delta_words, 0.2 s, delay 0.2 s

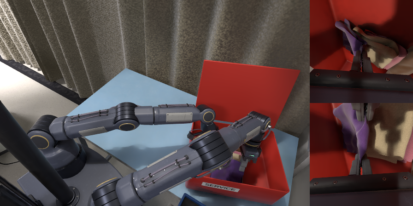R 370 793 387, -9 92 -37, 22 38 90, 4. L 284 786 425, 37 82 -44, 23 38 90, 3. Base. Camera 868, 0 72 70, 100 0 0

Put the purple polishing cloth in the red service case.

R right 3 down 12 away 18 tipaway 5 tipright 1 close 2 L right 4 down 13 away 20 tipaway 5 tipright 1 close 1
